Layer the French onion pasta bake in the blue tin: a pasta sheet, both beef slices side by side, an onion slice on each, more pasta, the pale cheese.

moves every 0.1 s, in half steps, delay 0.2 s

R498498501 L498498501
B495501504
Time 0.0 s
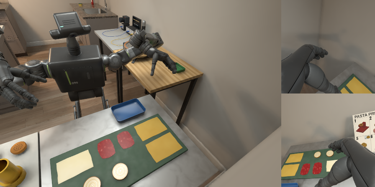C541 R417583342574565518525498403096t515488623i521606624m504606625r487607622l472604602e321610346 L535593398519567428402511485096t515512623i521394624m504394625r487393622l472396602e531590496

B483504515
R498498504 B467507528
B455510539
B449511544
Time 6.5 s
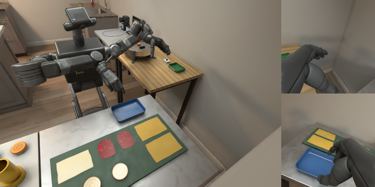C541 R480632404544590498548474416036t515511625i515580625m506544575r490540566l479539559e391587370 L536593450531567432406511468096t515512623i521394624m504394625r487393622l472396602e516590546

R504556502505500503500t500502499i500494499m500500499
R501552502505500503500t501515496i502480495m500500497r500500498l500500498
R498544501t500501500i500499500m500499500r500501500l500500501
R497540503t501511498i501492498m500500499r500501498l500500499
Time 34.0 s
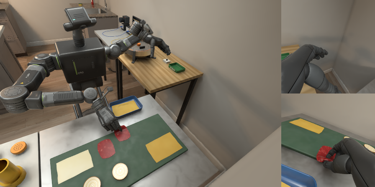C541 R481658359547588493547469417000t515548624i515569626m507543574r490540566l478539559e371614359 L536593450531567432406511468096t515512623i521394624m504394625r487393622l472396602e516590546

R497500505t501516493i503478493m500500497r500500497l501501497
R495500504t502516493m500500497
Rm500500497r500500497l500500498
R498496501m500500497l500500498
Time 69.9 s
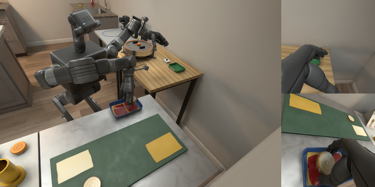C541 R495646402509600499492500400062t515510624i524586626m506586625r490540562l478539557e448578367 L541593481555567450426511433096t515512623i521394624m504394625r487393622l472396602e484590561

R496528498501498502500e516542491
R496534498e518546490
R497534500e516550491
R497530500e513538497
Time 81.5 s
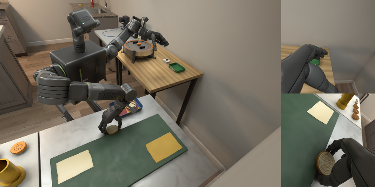C541 R473659356504600492413500451063t515509624i524586625m506587625r490540566l479539560e430583342 L541593481555567450426511433096t515512623i521394624m504394625r487393622l472396602e484590561

R497498500t501503500i500498500l501500498
R497492500r500500499
R497482500500498500500
R498472501500494500500t500503500
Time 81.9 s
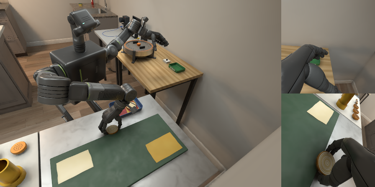C541 R473659356504600492413500451062t515509624i524586625m506586625r490540563l479539557e430583342 L541593481555567450426511433096t515512623i521394624m504394625r487393622l472396602e484590561

R498466504502490499500e493468514
R498460507502482499500e491452523
R499458511500474500500
R501456520500466500500
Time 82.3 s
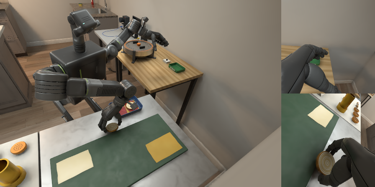C541 R473652357505600493417500444062t515509624i524586625m506586625r490540563l479539557e428576344 L541593481555567450426511433096t515512623i521394624m504394625r487393622l472396602e484590561

R502456527500462500500
R503460537500462500500e492454531
R504466544500460500500e494450539
R504474550500460500500e499464533
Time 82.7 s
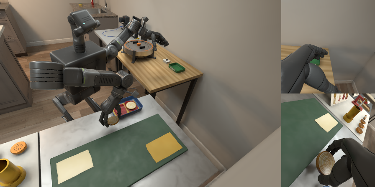C541 R474644362507600494431500427062t515510624i524586625m506586625r490540563l479539557e426572346 L541593481555567450426511433096t515512623i521394624m504394625r487393622l472396602e484590561

R505482551500460500500
R508490552500462500500
R506498553502462499500
R506502553502460499500
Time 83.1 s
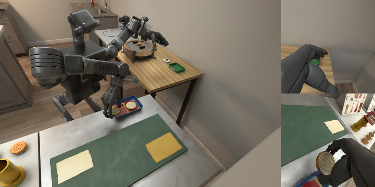C541 R475640374508600496458500409061t515510624i524586625m506586625r490540563l479539557e426563354 L541593481555567450426511433096t515512623i521394624m504394625r487393622l472396602e484590561

R505506551500462500500
R505510546500466500500
R506512540502472499500
R503516534503480500500
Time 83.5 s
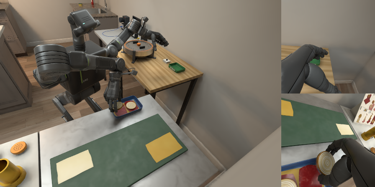C541 R477641385509600498484500401061t515510624i524586625m506586625r490540563l479539557e429563357 L541593481555567450426511433096t515512623i521394624m504394625r487393622l472396602e484590561

R502518530501490502500
R501516523500496500500e520502523
R502512514
hold
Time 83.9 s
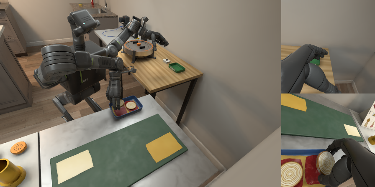C541 R478645391508600500494500400061t515510624i524586625m506586625r490540563l479539557e432564359 L541593481555567450426511433096t515512623i521394624m504394625r487393622l472396602e484590561

hold
hold
hold
R500510500500502500500
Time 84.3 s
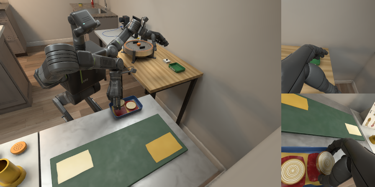C541 R478646392509600500494500400061t515510624i524586625m506586625r490540563l479539557e434564361 L541593481555567450426511433096t515512623i521394624m504394625r487393622l472396602e484590561

R502520499
R502528499
R499532498
R497534500
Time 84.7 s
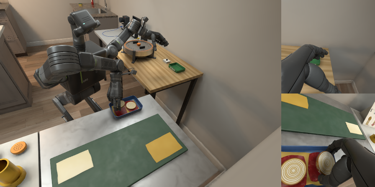C541 R478649392509600500493500400061t515510624i524586625m506586625r490540563l479539557e435565362 L541593481555567450426511433096t515512623i521394624m504394625r487393622l472396602e484590561

R499530498
R499522498
R499514498
R497506500
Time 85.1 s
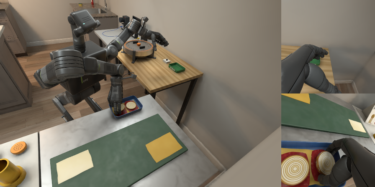C541 R478656392509600500493500400061t515510624i524586625m506586625r490540563l479539557e439569362 L541593481555567450426511433096t515512623i521394624m504394625r487393622l472396602e484590561

hold
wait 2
R499498498t500502500
R499496498t500499500i500501500m500501500r500500501l500500501
R499494498t500495500i500504500m500503500r500500502l500500502
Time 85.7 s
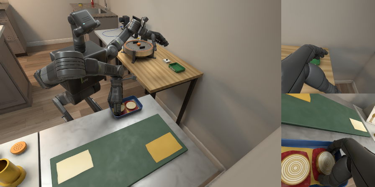C541 R478657392509600500493500400061t515510624i524586625m506586625r490540563l479539557e439570362 L541593481555567450426511433096t515512623i521394624m504394625r487393622l472396602e484590561

R499490498t500494500i500504500m500504500
R499480498i500503500r500500502l500500502
R499468498
R497456500
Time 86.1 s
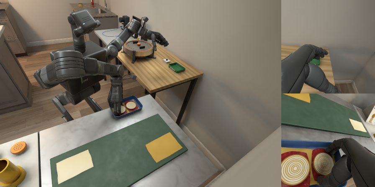C541 R478655392509600500493500400071t515504624i524590625m506590625r490540565l479539559e438569362 L541593481555567450426511433096t515512623i521394624m504394625r487393622l472396602e484590561

R497448500
R499450498e480474507
R499460498
R497478500
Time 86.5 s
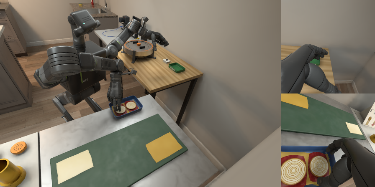C541 R478645392509600500493500400072t515504624i524590625m506590625r490540566l479539560e434564362 L541593481555567450426511433096t515512623i521394624m504394625r487393622l472396602e484590561

hold
R499498498
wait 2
R499500498t500498500i499503500m499495499
Rt500493500i496508500m498475490
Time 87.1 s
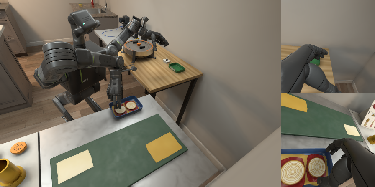C541 R478643392509600500493500400072t515504624i524590625m506590625r490540566l479539560e432563362 L541593481555567450426511433096t515512623i521394624m504394625r487393622l472396602e484590561

Rt500488500i493512499m499460473
Rt500487499i493512498m501464458
Rm502480466
hold
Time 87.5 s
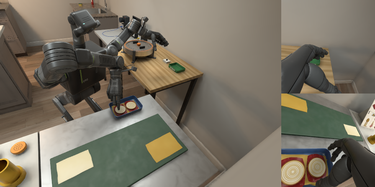C541 R478643392509600500493500400070t515493624i518601625m504556606r490540566l479539560e433563362 L541593481555567450426511433096t515512623i521394624m504394625r487393622l472396602e484590561

Rm500498493
Rm500499494
hold
R499498498t500506502i499493502
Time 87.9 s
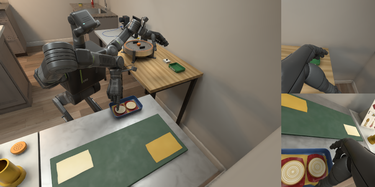C541 R478643392509600500493500400072t515488623i515606624m506543577r490540566l479539560e433563362 L541593481555567450426511433096t515512623i521394624m504394625r487393622l472396602e484590561

R503494495t500511501i499487502
R509488489499496498500t500515501i500484501
R518482479499492496500t500511500i500488500
R529478467502490493500t500510500i500490500
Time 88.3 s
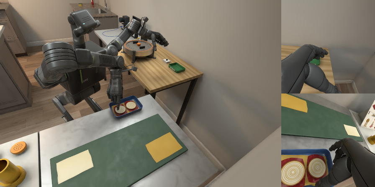C541 R479642391509600500494500400054t515499625i515593626m506543574r490540566l479539560e432563361 L541593481555567450426511433096t515512623i521394624m504394625r487393622l472396602e484590561

R544478453503486492500t500512500i500488500
R556480443505480490500t500512500i500488500
R568484432504478489500t500510500i500489500
R574488427504476489500t500509500i500495500e480520462
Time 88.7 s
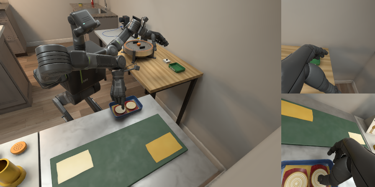C541 R489638383514599503504502400033t515513625i515578626m506543574r490540566l479539560e428564355 L541593481555567450426511433096t515512623i521394624m504394625r487393622l472396602e484590561

R577494425504476486500t500500499i500496499
R578500422504474486500t501513497i502484496m500501498r500500499l500500498
R576508423504474486500t500502500i500499500m500501500r499500500l501500500
R576512423504476486500t501508499i501494499m500501500l500500499
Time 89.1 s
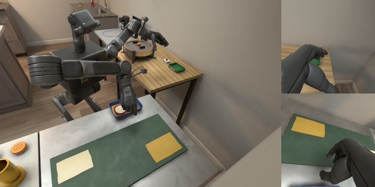C541 R505636368521597509522504402020t515521624i516568624m506543574r490540566l479539559e424570346 L541593481555567450426511433096t515512623i521394624m504394625r487393622l472396602e484590561

R576518426504476486500t500497501i499507502m500500501r500500501l500500501
R574524427504476486500m500500501e509548477
R570534431504476486500e513550481
R561540439504478486500
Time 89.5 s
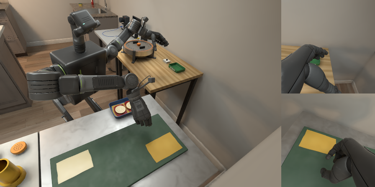C541 R521640352527595516539504408018t515524624i516570625m506544574r490540566l479539559e425580340 L541593481555567450426511433096t515512623i521394624m504394625r487393622l472396602e484590561

R549546452502486490500
R536540466500494494500
R521534482500498497500
R511524491
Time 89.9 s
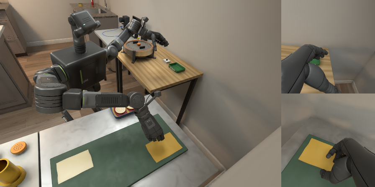C541 R532649342530593520549503413020t515523624i515571626m506544574r490540566l479539560e428590338 L541593481555567450426511433096t515512623i521394624m504394625r487393622l472396602e484590561

R505512496
hold
R497500500
hold
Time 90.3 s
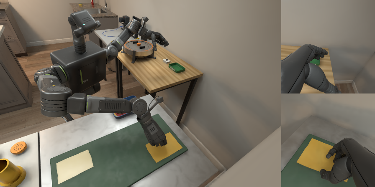C541 R534653340531593520549503413020t515523624i515571626m506544574r490540566l479539560e430592338 L541593481555567450426511433096t515512623i521394624m504394625r487393622l472396602e484590561

hold
R498500501
R498502504
R497504505502498499500
R497506505
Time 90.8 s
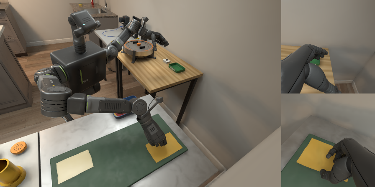C541 R534653341531593520549503413020t515523624i515571626m506544574r490540566l479539560e430593338 L541593481555567450426511433096t515512623i521394624m504394625r487393622l472396602e484590561

R497506503
R498506501
R497506500
R497508500
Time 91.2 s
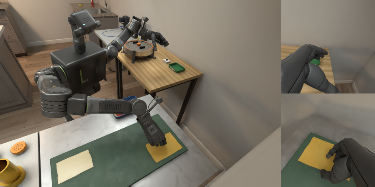C541 R534655342531593521550503413020t515523624i515571626m506544574r490540566l479539560e430593338 L541593481555567450426511433096t515512623i521394624m504394625r487393622l472396602e484590561

R497508500
R497498500
hold
hold
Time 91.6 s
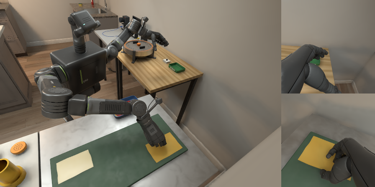C541 R534656342532592521550503413020t515523624i516571626m506544574r490540566l479539560e430594338 L541593481555567450426511433096t515512623i521394624m504394625r487393622l472396602e484590561

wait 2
Ri499501499
hold
R497500500
R494500505i499500500
R485500519
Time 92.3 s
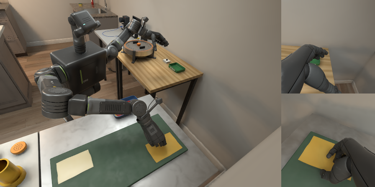C541 R534656342531593521550503413020t515522624i515572625m506544574r490540566l479539560e430594338 L541593481555567450426511433096t515512623i521394624m504394625r487393622l472396602e484590561

R475500538
R465500557i500499501
R458500571i500498501
R452502582
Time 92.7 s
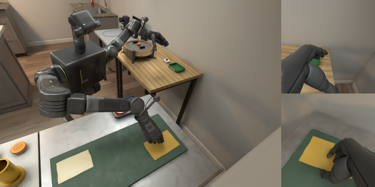C541 R530656349532593521550503413021t515522624i514573625m506544574r490540566l479539560e429592337 L541593481555567450426511433096t515512623i521394624m504394625r487393622l472396602e484590561

R450502583i500496500
R452502582
R457502572500500500500e505482512
R462504563495500497500i501496499e512482516
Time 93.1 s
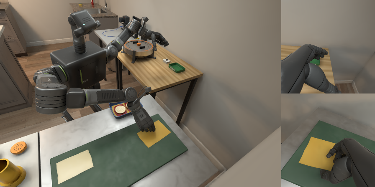C541 R522656363532593521550502413021t515522624i515573626m506544574r490540566l479539560e427589338 L541593481555567450426511433096t515512623i521394624m504394625r487393622l472396602e484590561

R470506548488500495500e517486520
R482506529482498492500i500497499e520492520
R492506512478498487500
R497508505477500486500
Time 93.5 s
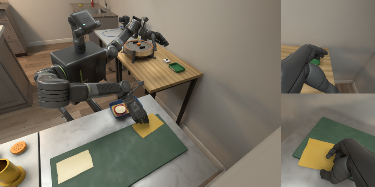C541 R515656374536592513550493413020t515522624i516570625m506544574r490540566l479539560e430585342 L541593481555567450426511433096t515512623i521394624m504394625r487393622l472396602e484590561

R495506504478500487500
R497504503i500499500
R498502501496500498500
Ri499500500
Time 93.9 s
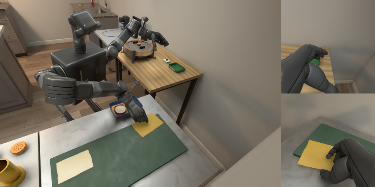C541 R515657375544590500548477416020t515522624i515570625m506544574r490540566l479539560e434585345 L541593481555567450426511433096t515512623i521394624m504394625r487393622l472396602e484590561

hold
Rt500503500i500496500
R499502498500500500500t500504500
Rt499504500i500495500
R497504500499500498500t499504500i500495500
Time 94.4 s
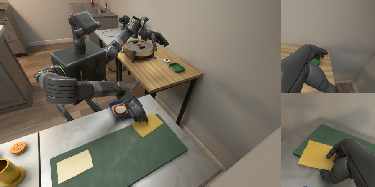C541 R515657375544590499548476416018t515524624i515570625m506544574r490540566l479539560e434585345 L541593481555567450426511433096t515512623i521394624m504394625r487393622l472396602e484590561

R497504503496500498500t500504500i500494500
R497504503496500498500t500504500i500496499
R495504504496500498500t500504500i500498499
R495504507t500504500
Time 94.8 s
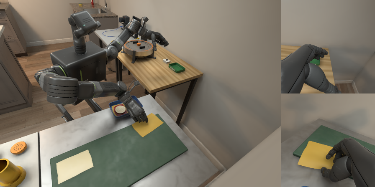C541 R515657375545589497548473416013t515529624i515569626m506544574r490540566l479539560e435585345 L541593481555567450426511433096t515512623i521394624m504394625r487393622l472396602e484590561

R494504508497498500500t500504500
Rt500504500i500498500
R494502505500500500500t500504500
R495502507t500504500
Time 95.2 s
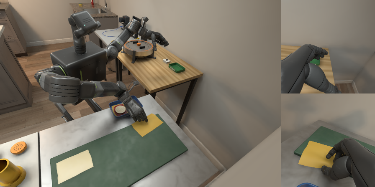C541 R515658376546588495548470417009t515533624i515570626m506544574r490540566l479539560e436585346 L541593481555567450426511433096t515512623i521394624m504394625r487393622l472396602e484590561

R495502507t500504500
R494502508t500504500i500497499
R494502508t500504500
Rt500504500
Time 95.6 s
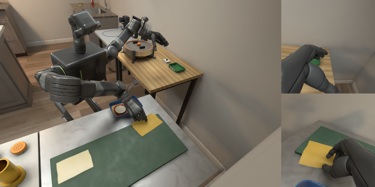C541 R514658377547588494547470417005t515538624i515571626m506544574r490540566l479539560e436585347 L541593481555567450426511433096t515512623i521394624m504394625r487393622l472396602e484590561

Rt500504500i500498500
Rt500505500
Rt500505500
hold
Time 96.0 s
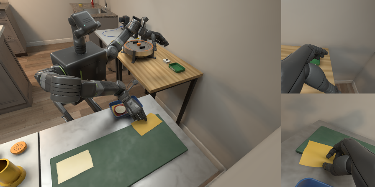C541 R514658378547588494547470417000t515543625i515572626m506544574r490540566l479539560e437585347 L541593481555567450426511433096t515512623i521394624m504394625r487393622l472396602e484590561

Rt500501499i500494499
R497500503t500507497i501487497m500500498r500500499l500500499
Rt501514494i502480495m500500497r500500497l501500497
R495500504t502519492i503476493m500500497
